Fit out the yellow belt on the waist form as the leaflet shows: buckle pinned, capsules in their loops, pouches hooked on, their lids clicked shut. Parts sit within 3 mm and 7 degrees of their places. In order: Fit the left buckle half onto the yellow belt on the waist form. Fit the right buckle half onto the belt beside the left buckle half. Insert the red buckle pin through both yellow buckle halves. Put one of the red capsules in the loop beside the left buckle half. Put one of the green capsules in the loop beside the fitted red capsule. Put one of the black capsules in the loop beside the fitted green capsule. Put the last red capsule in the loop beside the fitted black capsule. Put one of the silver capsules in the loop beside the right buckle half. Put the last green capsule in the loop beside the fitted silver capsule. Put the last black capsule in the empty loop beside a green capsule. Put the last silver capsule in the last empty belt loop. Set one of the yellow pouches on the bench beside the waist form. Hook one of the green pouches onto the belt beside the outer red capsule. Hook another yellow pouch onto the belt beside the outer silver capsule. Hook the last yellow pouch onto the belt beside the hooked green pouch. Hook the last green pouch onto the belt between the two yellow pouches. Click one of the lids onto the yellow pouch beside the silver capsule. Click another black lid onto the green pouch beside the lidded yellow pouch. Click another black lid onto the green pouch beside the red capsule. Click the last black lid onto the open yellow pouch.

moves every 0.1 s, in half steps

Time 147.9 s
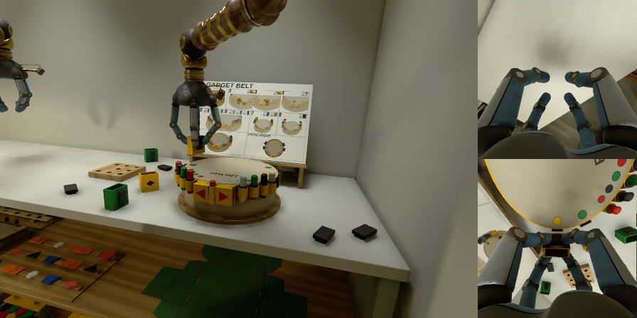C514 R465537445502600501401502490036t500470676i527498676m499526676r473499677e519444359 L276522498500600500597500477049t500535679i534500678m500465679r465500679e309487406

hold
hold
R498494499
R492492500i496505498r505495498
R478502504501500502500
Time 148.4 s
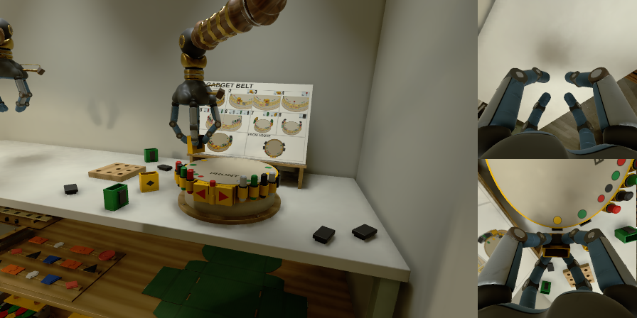C514 R464536445502600501401502490036t500470676i527498676m499526676r473499677e519444359 L276522499500600500597500477049t500535679i534500678m500465679r465500679e309487406

R465518509503500503500e483512521
R451542517505500503500
R441564520505500505500
R440576516505500505500
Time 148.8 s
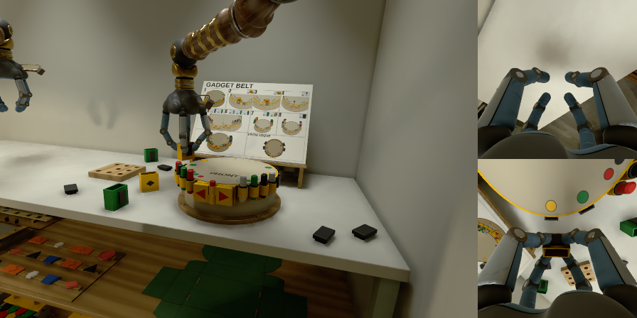C514 R456543449499600503401499490036t500471676i527498676m499526676r473499677e513449364 L276522498500600500597500477049t500535679i534500678m500465679r465500679e309487406

R450576513505500505500
R463568510
R479558506
R492542500504500501500
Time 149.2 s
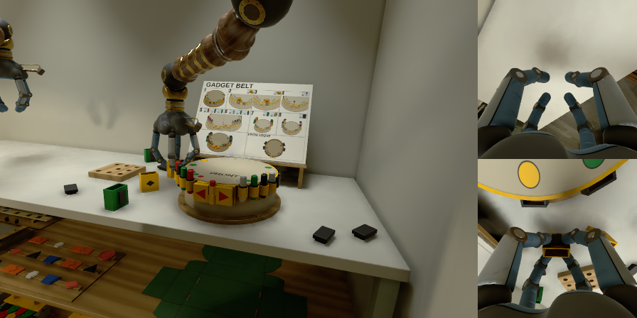C514 R446561452497600505401497490036t500471676i527499676m499526676r473499677e505458367 L276522499500600500597500477049t500535679i534500678m500465679r465500679e309487406

R497526497
R501514496
R499508498i497504498m504497499r504496498
R499502498500500500500t500501500i499502500m501499500r501499500
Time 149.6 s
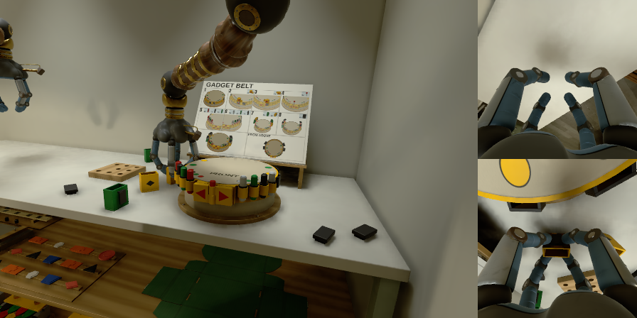C514 R446565452496600506401497490036t500471676i527499676m499526676r473499677e504460366 L276522498500600500597500477049t500535679i534500678m500465679r465500679e309487406

Rt500499500i501500500m500501500r499500500
Rt500498500i501500500m500501500r499500500
Rt500498500i502501500m501502500r498499500
Rt500498500i503501500m501503500r498499500
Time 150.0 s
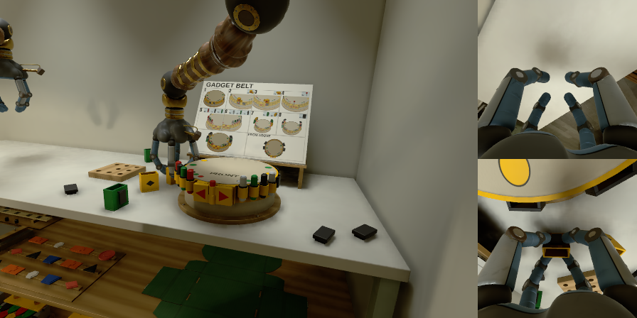C514 R446565452496600506401497490040t500468677i529497676m498528677r471501677e504460366 L276522499500600500597500477049t500535679i534500678m500465679r465500679e309487406

Rt500494500i508501500m501508500r492499500
Rt500488501i513502502m502514501r485499501
Rt500489502
Rt500495502m501507502r493500502
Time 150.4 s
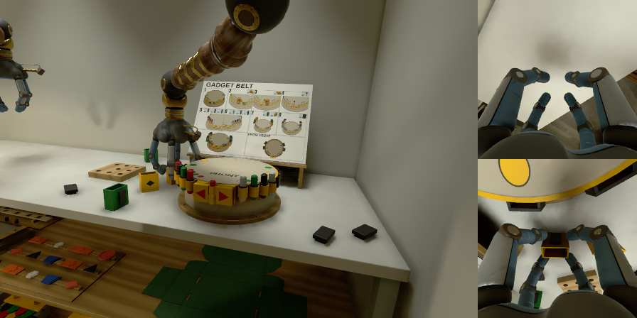C514 R446565452496600506401497490063t500458678i540499678m500540678r459500678e504460366 L276522499500600500597500477049t500535679i534500678m500465679r465500679e309487406

Rr498500501
hold
hold
R499488498
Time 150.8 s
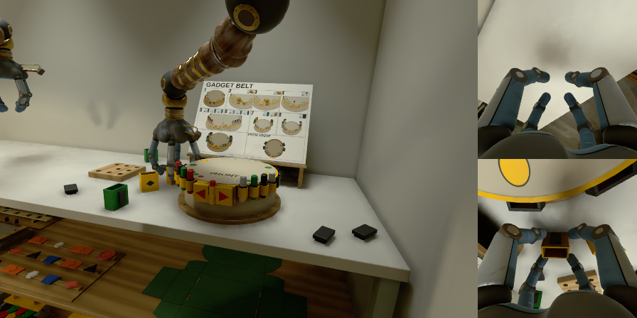C514 R446565452496600506401497490066t500457679i542500678m500542679r457500679e504460366 L276522499500600500597500477049t500535679i534500678m500465679r465500679e309487406

R498476494t500503500i498500501m500497500r503500500
R492464484500496500500t500503499i497500500m500496499r504500499
R486454469498494501500t500506498i492500498m500491497r509500497e518478499
R477448452498490499500t500501499i498500499m500498499r502500499
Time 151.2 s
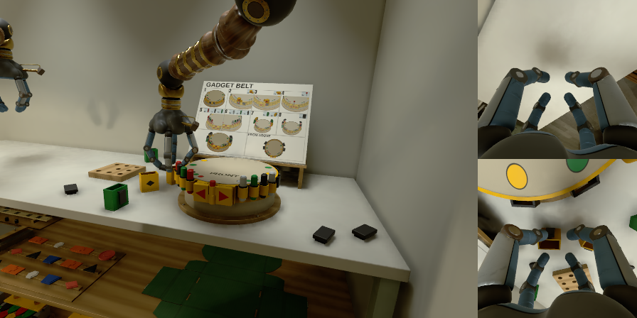C514 R444556447496600506401497486055t500462678i537500678m500536677r463500677e507457364 L276522499500600500597500477049t500535679i534500678m500465679r465500679e309487406

R467448436498486499500t500500501i501500501m500502501r499500501
R462454425497486497500
R461458421495484497500t500499501
R458466420496484499500
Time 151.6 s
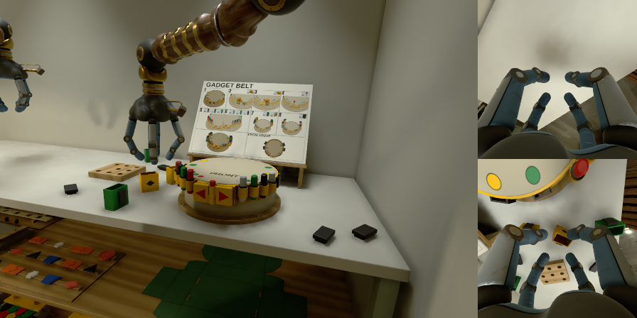C514 R435546431497600504403498475060t500460679i540500679m500540679r461500679e512454360 L276522498500600500597500477049t500535679i534500678m500465679r465500679e309486406

R458474418496484499500
R457486414495484497500
R457496414495484497500
R458504418495484497500
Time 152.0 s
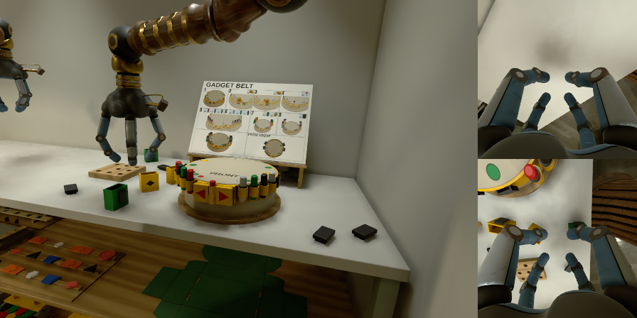C514 R426544413499600502407500464060t500460679i540500679m500540679r460500679e513453358 L276522499500600500597500477049t500535679i534500678m500465679r465500679e309486406

R462508425495486497500
R470514442498490499500
R481518459498494499500
R490516478
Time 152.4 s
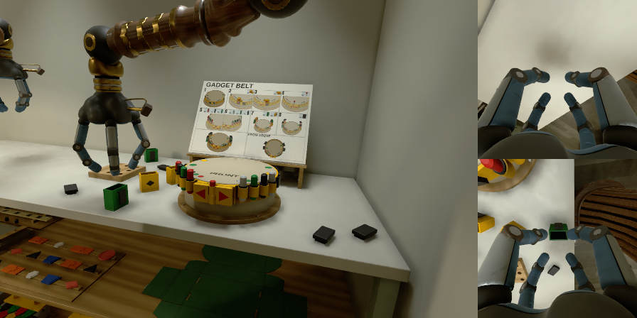C514 R420548402501600500410501457060t500460679i540500679m500540679r460500679e512456357 L276522499500600500597500477049t500535679i534500678m500465679r465500679e309486406

R496512493
R499506498
hold
R499500498
hold
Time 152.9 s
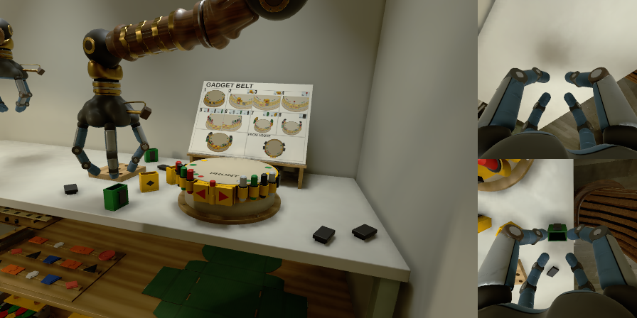C514 R420549402500600500409500457060t500460679i540500679m500540679r460500679e511456357 L276522499500600500597500477049t500535679i534500678m500465679r465500679e309486406

hold
hold
R501504498
R501512498500498500500
R499522498
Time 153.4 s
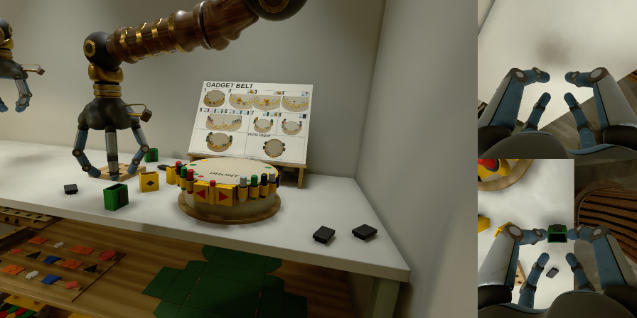C514 R420550402500600499410500457060t500460679i540500679m500540679r460500679e511457358 L276522499500600500597500477049t500535679i534500678m500465679r465500679e309486406

R499530498
R499534498502500501500
R499532498
R499528498
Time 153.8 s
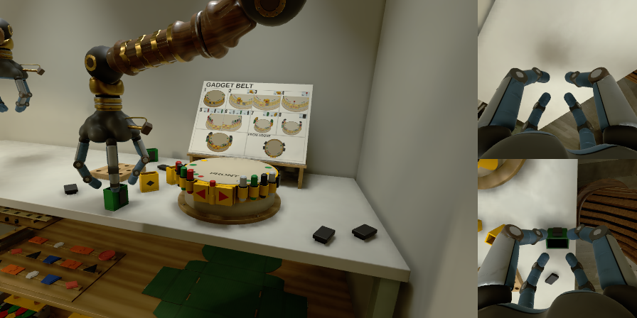C514 R420558402500600500410500457060t500460679i540500679m500540679r460500679e510459357 L276522499500600500597500477049t500535679i534500678m500465679r465500679e309486406

R501522498t500503500i496500500m500497500r503500500
R499514498t500505500i494500500m500495500r505500500
R499508498t500505500r505500500
Rt500505500i494500500m500495500r505500500
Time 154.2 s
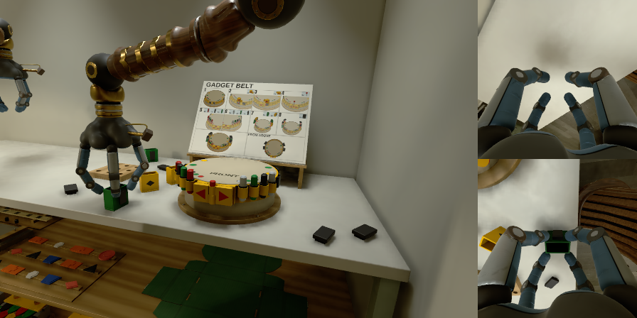C514 R420562402500600500410500457051t500465679i535500679m500535679r465500679e509460357 L276522499500600500597500477049t500535679i534500678m500465679r465500679e309486406

Rt500505500i494500500m500495500r505500500
Rt500505500i494500500m500495500r505500500
Rt500502499i496501498m500497499r503500499
R499498498t500504497i492501496m500493496r508500496
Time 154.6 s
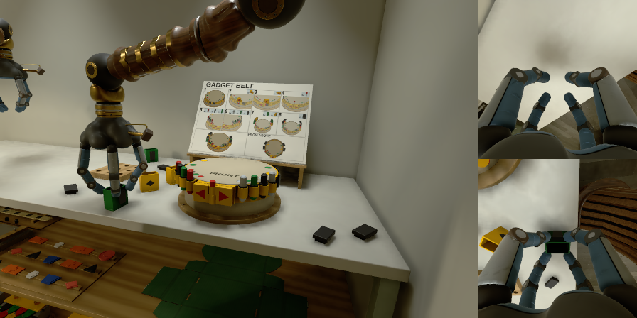C514 R420561402500600500410500457045t500468679i531499679m500533679r467500679e509460356 L276522499500600500597500477049t500535679i534500678m500465679r465500679e309486406

R499490498t500507496i489501494m500489494r512500494
R502478499i489501495m501489495r511499495
R514464507i491502496
R527452518500498500500m503493497r507497497
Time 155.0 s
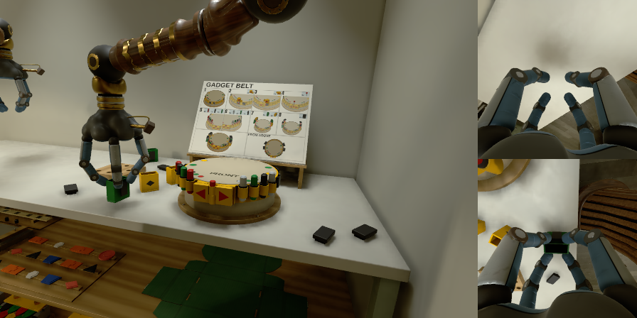C514 R421557402500600501410500457040t500470678i528499677m499529677r472501677e510458357 L276522499500600500597500477049t500535679i534500678m500465679r465500679e309486406

R543448530498496501500t500506498e528462503
R555450537498494501500
R563454543500490500500r506497498
R568456548500486500500
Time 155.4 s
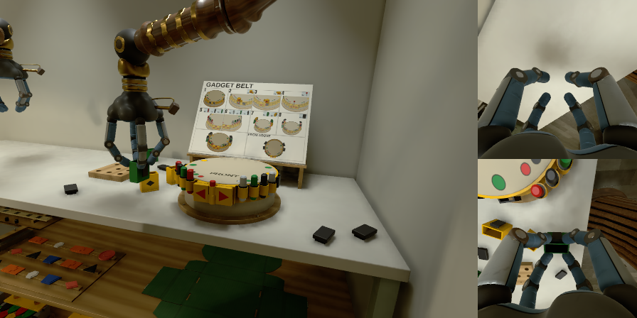C514 R435545412500600500413500451038t500471678i528499677m500529677r472501677e518447357 L276522499500600500597500477049t500535679i534500678m500465679r465500679e309486406

R571456550500484500500
R568456548500484500500
R566460545500488500500
R559468542500494500500
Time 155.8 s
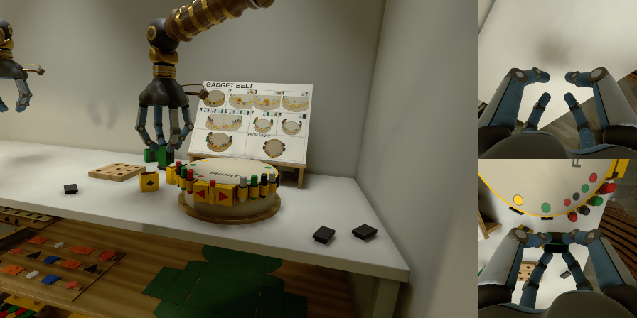C514 R450536423500600500419500442038t500471678i527499677m500529677r472500677e524434358 L276522499500600500597500477049t500535679i534500678m500465679r465500679e309486406

R545482531
R530494521502498499500
R515504509
R502508501
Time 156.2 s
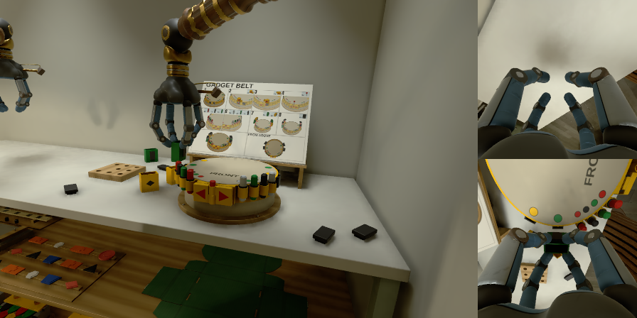C514 R456536427499600500419500441038t500471678i527499677m500529677r472500677e526431358 L276522499500600500597500477049t500535679i534500678m500465679r465500679e309486406

hold
hold
Rt500505497m503494498r505496497
hold
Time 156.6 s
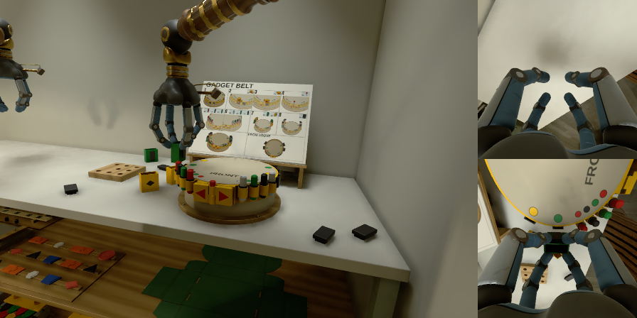C514 R456536427500600500419500441038t500471677i527499677m500529677r472500677e526431358 L276522499500600500597500477049t500535679i534500678m500465679r465500679e309486406

hold
R499500496
R501502496501500498500
R500504494501498498500
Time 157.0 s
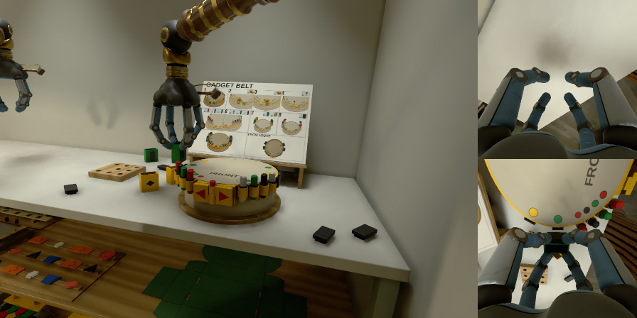C514 R456536427500600501419501441038t500471677i527499677m500529677r472500677e526431358 L276522499500600500597500477049t500535679i534500678m500465679r465500679e309486406

R498504494501496498500
R498508494503498497500
R501512496
R501514498
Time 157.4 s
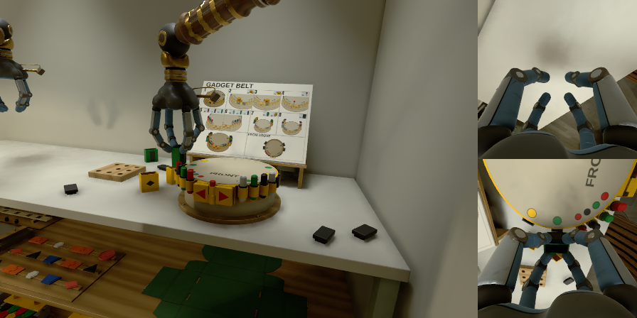C514 R456539426502600502420503440038t500471677i527499677m500529677r472500677e526432357 L276522499500600500597500477049t500535679i534500678m500465679r465500679e309486406

R503512497
R503512497
R501512498
R501510498
